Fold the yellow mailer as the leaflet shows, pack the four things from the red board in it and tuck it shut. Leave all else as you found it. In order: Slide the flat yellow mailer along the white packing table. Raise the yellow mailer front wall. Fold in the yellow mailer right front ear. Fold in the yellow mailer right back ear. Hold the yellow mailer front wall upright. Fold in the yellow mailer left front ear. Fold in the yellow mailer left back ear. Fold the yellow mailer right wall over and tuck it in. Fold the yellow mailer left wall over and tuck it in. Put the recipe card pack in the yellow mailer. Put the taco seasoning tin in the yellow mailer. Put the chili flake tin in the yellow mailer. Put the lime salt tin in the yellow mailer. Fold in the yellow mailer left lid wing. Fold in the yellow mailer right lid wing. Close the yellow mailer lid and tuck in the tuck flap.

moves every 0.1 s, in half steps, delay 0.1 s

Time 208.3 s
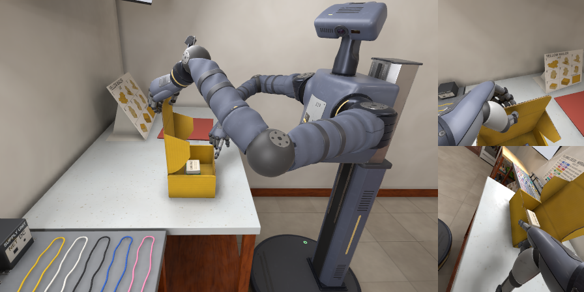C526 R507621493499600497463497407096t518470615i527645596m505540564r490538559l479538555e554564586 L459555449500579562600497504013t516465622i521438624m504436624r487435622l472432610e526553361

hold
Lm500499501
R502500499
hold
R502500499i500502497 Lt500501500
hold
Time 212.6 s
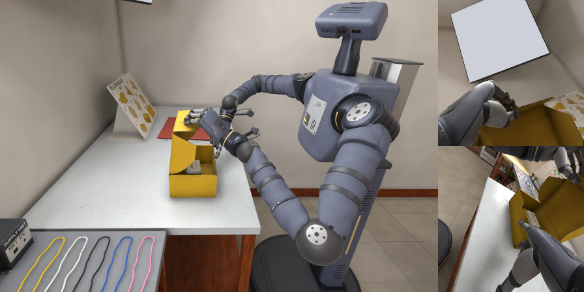C526 R508621493499600497463496407096t518470615i527645595m505540564r490538559l479538555e554564586 L481570449423527558534594500000t518462624i521449625m504446626r486444624l471446611e556599349

Lt501485495i500504498m501504498r501506497l501504499
L494516500504498489500t500495499i500501500m500501500r500502499l500502500
L497520497501498483500t500501500i500499500m500499500r500499500l500499500
L496526498500498479500t500502500i500498500m500498500r501499500l501499499
L490532498499498477500t501502499i500497499m500498499r501499499l500498500
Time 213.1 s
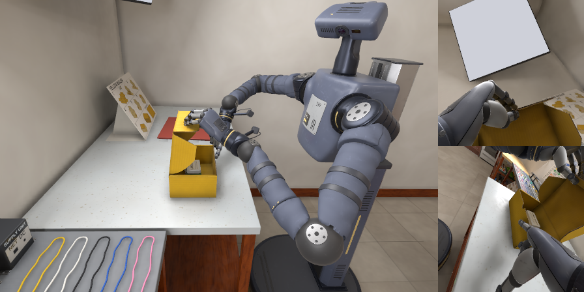C526 R508621493499600497463497407096t518470615i527645595m505540564r490538559l479538555e554564586 L481571449424531558537593500003t517464625i521448626m503444627r486442624l471443612e556598348

L485538497497500476500t501502499i500496500m500498499r501499499l500498499
L480538499496498474500t500509499i500486500m500490498r500491497l500485498
L476540500496498471500t499517498i500480500m501486497r501490496l502481497
L473538499495500470500t499524498i500475500m501476496r501484494l502477496
L475530498493500474500t499516499m501481498r502490495l501485497
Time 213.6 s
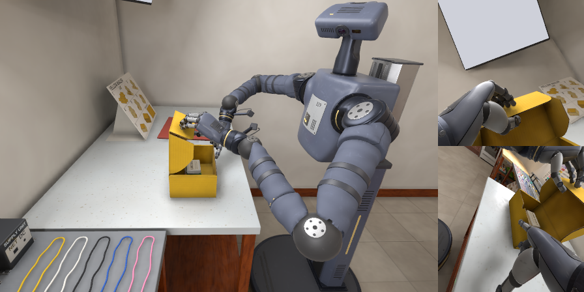C526 R508621492499600497463497407096t518470615i527645595m505540564r490538559l479538555e554564586 L479577449430546555553585497030t516477624i521435625m504430626r487421623l472426610e553593347

L475524498493500477500t499504500m500492500l499495499
L475520498493500477500t500497501m500502501r500501499l499501501
L475520498492500478500m499505502r499504500l499503501
Ri500502497 L483516499493500480500m499505501r499506501e479466500
L499506498496498480500m499505501r499507501e483466496
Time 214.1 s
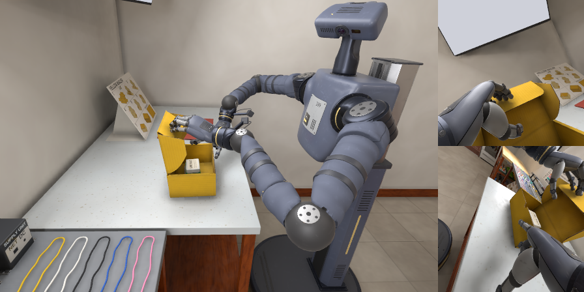C526 R508621492499600497463497407096t518470615i527645595m505540564r490538559l479538555e554564586 L474582448441562552568573491060t515490624i521417625m504414625r489406618l473413609e547585346

L521490497493498474500m500505500r499507502
L541472499492500467500m500502500r499508502
L544462499491502463500m500499500r499508502
L534456500490500464500r499509502
L523450502488498465500
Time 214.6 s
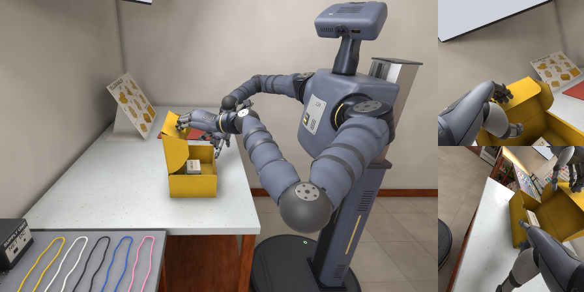C526 R508621493499600497463497407096t518470615i527645595m505540564r490538559l479538555e554564586 L481578448459578548584552487057t515490625i521417625m504419626r488415620l473415609e542571345

L509444508488496465500e460422527
L487440516488490468500
L467440523486482472500r500499500
L457440527486478475500r500496500
L457444527485476476500r500495500
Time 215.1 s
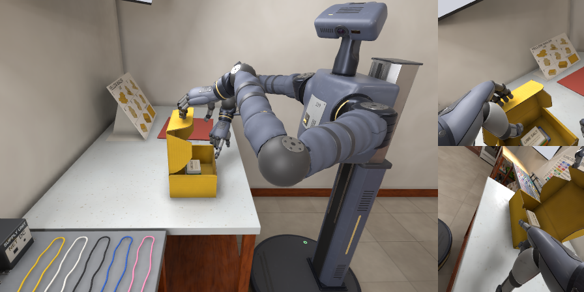C526 R508621492499600497463497407096t518470615i527645595m505540564r490538559l479538555e554564586 L481563451481591536597523491057t515490625i521417625m504418626r487422622l473415609e529551355

L457462524482482476500
L457482521479488476500
L458500518476494476500
L459512517476500476500
L459518514475500474500
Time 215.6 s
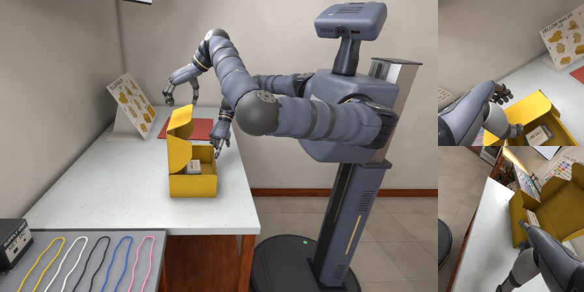C526 R508621492499600497463497407096t518470615i527645595m505540564r490538559l479538555e554564586 L470555456501599516600498503057t515490625i521417625m504418626r487417622l473415609e520537378

Ri500502497 L462518514478500477500
L478510508487500488500
L493502501495500497500
hold
hold
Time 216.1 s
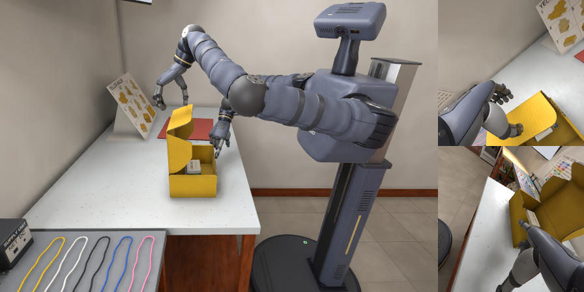C526 R507621493499600497463497407096t518470615i527645595m505540564r490538559l479538555e554564586 L464559459518598500598482504057t515490625i521417625m504418626r487417622l473415609e518533393

R498500501500498500500 L507522499502498493500
R495500504500496500500 L516544500501498486500e496518495
L528544499501498489500
L543532500
L551526501500500503500
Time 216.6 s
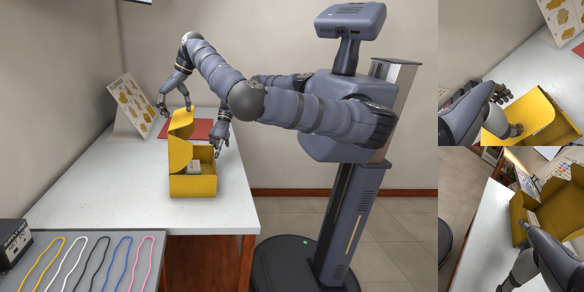C526 R507621493499600497465497406096t518470615i527645595m505540564r490538559l479538555e554564586 L469566458525597501597475506057t515490625i521417625m504418626r487417622l473415609e517538390

L552524502498500510500
L549526505499500520500
L545526503498500531500
Ri500502497 L544526502497500537500t500499500m501500499
L542526503497500537500i500501500e504502480
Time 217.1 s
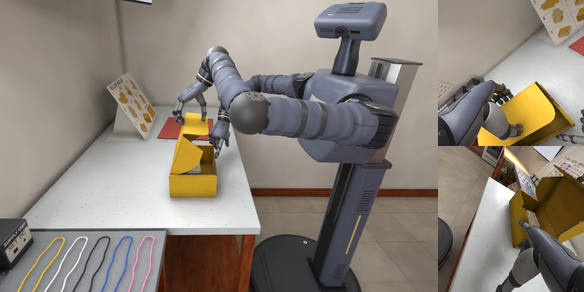C526 R507621493499600497465497406096t518470615i527646595m505540564r490538559l479538555e554564586 L480572459509600500599491506058t515490625i521417625m504417626r487417622l473415609e518541383

L535530501499500535500
L528534502498500534500t499499500m500501500
L523536502498500531500
L520536501499500530500
L514536501498500525500
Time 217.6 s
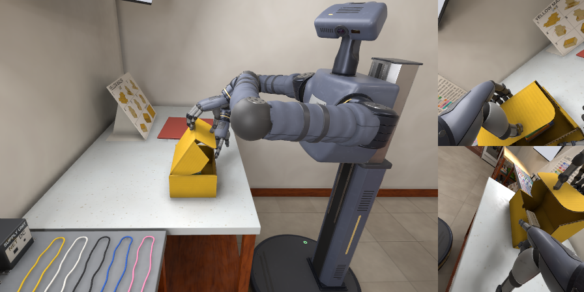C526 R507621493499600497465497407096t518470615i527646594m505540564r490538559l479538555e554564586 L488580459475597499597525506058t515489624i521416625m504416625r487417622l473415609e518543381

L506536500497500518500i500502500m500501500
L500538500499500511500
L493538498500500506500e500514506
L486538499499500498500
L483534499499500493500m499501501
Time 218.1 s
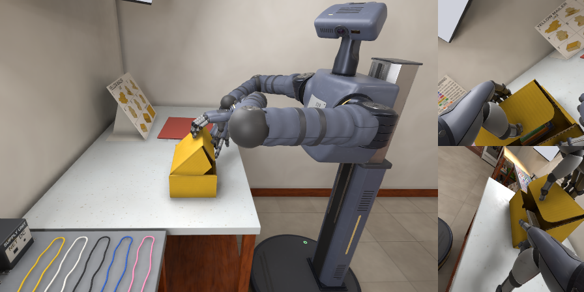C526 R507621493499600497465497407096t518470615i527646594m505540564r490538559l479538555e554564586 L489590460459591498591541505057t515489624i521417625m504417625r487417622l473415609e518548382

L490534498499500493500
L499534498
L499522498t501498500i500501501
Lm501501500
Lt501498499i500502500m501501499r500502500l500502500
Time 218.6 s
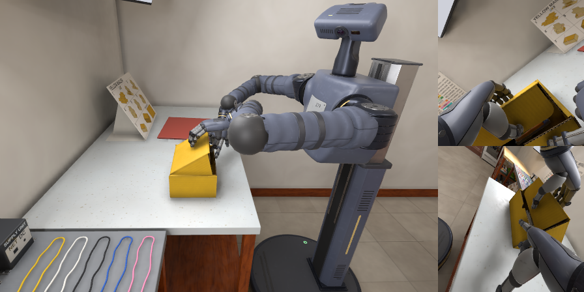C526 R507621493499600497465497407096t518470615i527646594m505540564r490538559l479538555e554564586 L488597460463593498593537505060t515492624i521417625m503417626r487417622l473415609e518552382

Lt500493499i500504499m501502499r500506500l500506500
Lt500491500
L499504498i500504500m500502500r500501500
Lt500493500r500501500
Ri500501498
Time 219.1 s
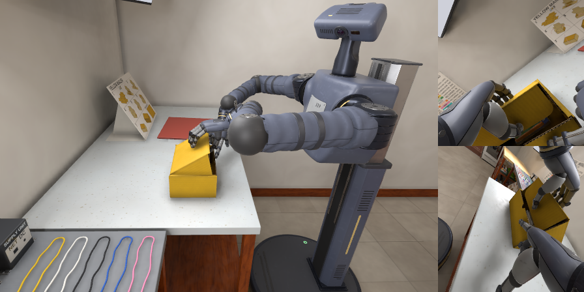C526 R507621493499600497465497407096t518470615i527646594m505540564r490538559l479538555e554564586 L488598459462593498593538505056t515489624i521417625m504417625r487419622l473420609e518553382

L500504500500498497500t500497500i500503500
L507510505501498486500t500499500i500501500m500501500r500501500
L512514508501500473500t500501500i500499500m500499500r500499500l500499500
L512510514501500467500t500502500i500497500m500498500r500497500l500497500e498498504
L512506516502500466500t500501500
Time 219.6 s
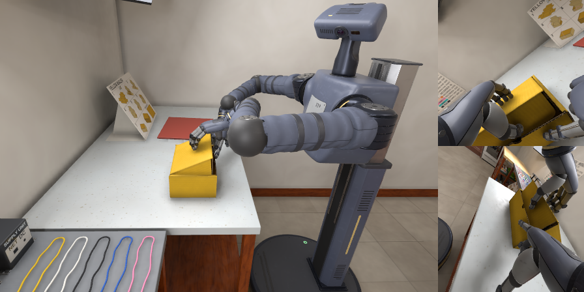C526 R507621493499600497465497407096t518470615i527645596m505540564r490538559l479538555e554564586 L490599460475597498597525506061t515492624i521416625m504414625r487419622l473420609e518554382

L509504513502502466500
R504498505 L508506506501502465500
R515488524 L507510502504500465500
R525474547 L506516500504500468500m501503500
R521458570 L503522500502500477500
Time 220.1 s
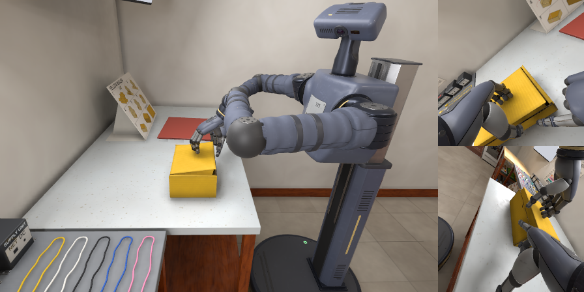C526 R510618498499600497465497407096t518470615i527645596m505540564r490538559l479538555e560561589 L493602463510600501599490505063t515492624i521414625m504413625r487417622l473418609e518556383

R507444578500504500500 L503526500500500487500
R487432567503514497500 L500518500m500501500
R471428546506524495500 L502514499
R460430524506532495500 Li501502500
R454436508506536495500 L500514497499500496500
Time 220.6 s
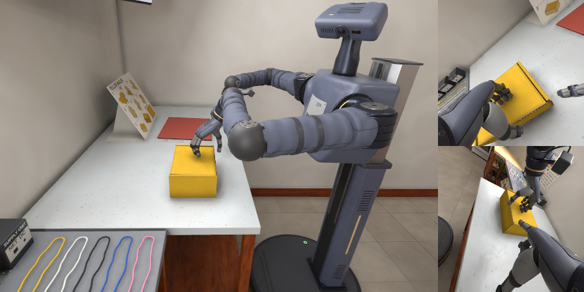C526 R507602513500600499452499412096t518470615i527645596m505540564r490538559l479538555e571555594 L494604463514599501599486505062t515492624i521413625m504415625r487417622l473418609e518557383

R453438501508538493500 Lm500499500
R452438499508538493500e452482484 L502512499
R452438499506536495500e449478481
R457444500507532496500e455478478 Li500502501
R476466500506520498500 Lm499499500
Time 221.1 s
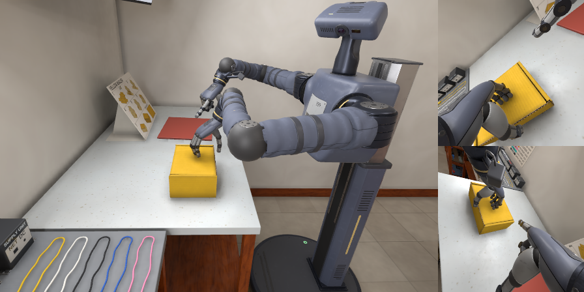C526 R494583514506600505423508436096t518470615i527645596m505540564r490538559l479538555e558550589 L494604463514599501599486506062t515492624i521414625m505415625r487417622l473418609e518557383

R492490499502506499500
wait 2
Li501502501m501500500
hold
R497502500
hold
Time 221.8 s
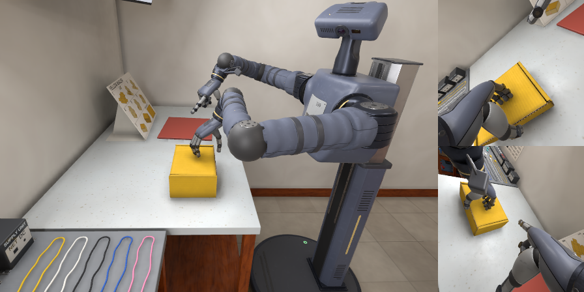C526 R493582514507600505422509438096t518470615i527645596m505540564r490538559l479538555e556549588 L494604463514599501599486506062t515492624i521414626m505415625r487417622l473418609e518557383

R497502500
hold
hold
hold
hold
Li501502500
hold
hold
hold
hold
hold
Li500502500
hold
hold
hold
hold
hold
Lm499500500
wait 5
Li500502501
hold
Lm501500500
hold
hold
hold
Li501502500
hold
hold
hold
Rt497523510i498487514m500500522r500498520l502496513 L502470493499502496500
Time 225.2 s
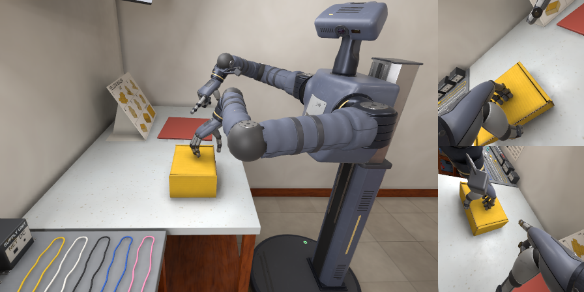C526 R493582514507600505422509438096t518470615i527645595m505540564r490538559l479538555e556549588 L494604463514599501599486506062t515492624i521414625m505415625r487417622l473418609e518557383

Rt497530510i494449530m499530556r498524555l500505540 L504432480499506496500e503458482
Rm499547557r497550559l495537553 L504430449500512500500i500499500r500497500l500494500e514458446
Ri497464513l491555538 L509454418500520503500l501497501e530478413
Rt500511500i499482502 L509472400501526502500i499499500m499500500e546492394
Rt500509500i500493501 L506480397501526502500l500499500
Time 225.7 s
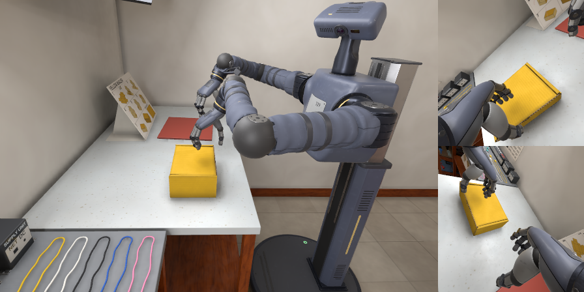C526 R493582514507600505422509438074t515499625i521596625m504580625r488578621l474568610e556549588 L495592452514599500599486496062t515492624i522415625m505415625r487415622l473413609e521550371

Rt500504500i500494500r500502500 L507484398500526503500
Rt500502500i500498500 L510484401500526503500
Rt501506500i500496500m500498500 L511484400500526503500
Rt500503500i500499500m500499500 L509484397501526502500
Rt500509499i500495500m500498499 L507484398501526502500
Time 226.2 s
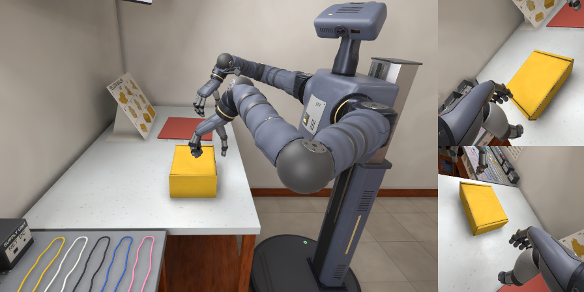C526 R493582514507600505422509438063t515508625i521586625m504585626r487586622l472588610e556549588 L497587424511599497595489471062t515492624i521415625m504415625r487414622l473412609e540551342

Rt500498500i500501500m500501500 L509484400500526503500
L509484400500526503500e593494446
L508484406500524503500
L506490442
L503498482500504500500
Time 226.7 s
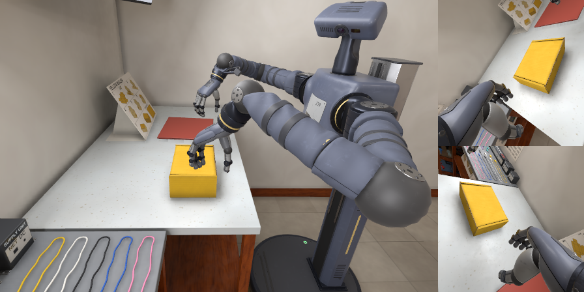C526 R493582514507600505422509438062t515509625i521585625m504585626r487586622l472588610e556549588 L499582396507600496586492449062t515492624i521415625m504415625r487414622l473412609e566551326

L497500500
hold
hold
hold
R502498499
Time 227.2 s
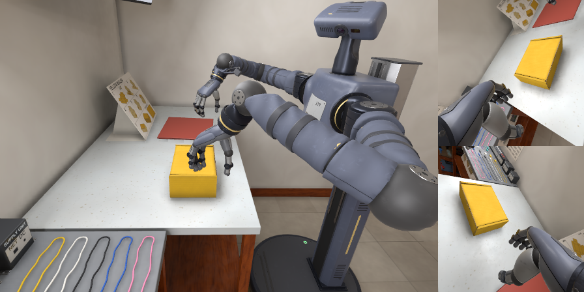C526 R493582514507600505422509438062t515508625i521586625m504585626r487586622l472588610e556549588 L499582394507600496585492448062t515492624i521415625m504415625r487414622l473412609e568551325

R503498500
hold
hold
hold
hold
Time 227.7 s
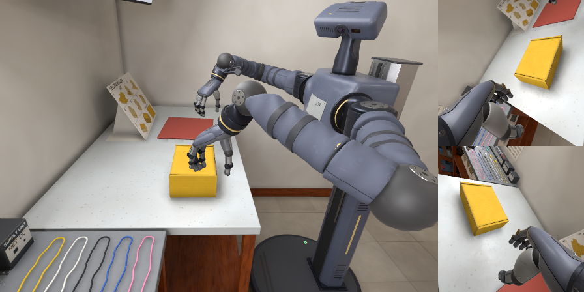C526 R493582514507600505422509438062t515508625i521586625m504585626r487586622l472588610e557549588 L499582394507600496585492448062t515492624i521415625m504415625r487414622l473412609e568551325

hold
hold
hold
hold
hold
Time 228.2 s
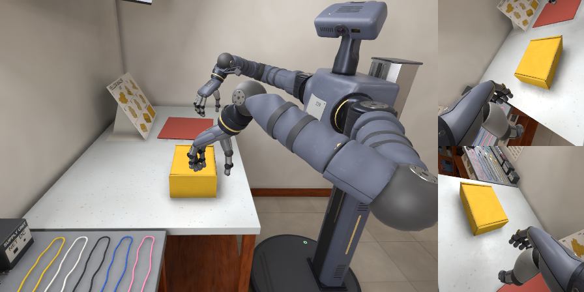C526 R493582514507600505422509438062t515508625i521586625m504585626r487586622l472588610e557549588 L499582394507600496585492448062t515492624i521415625m504415625r487414622l473412609e568551325

done
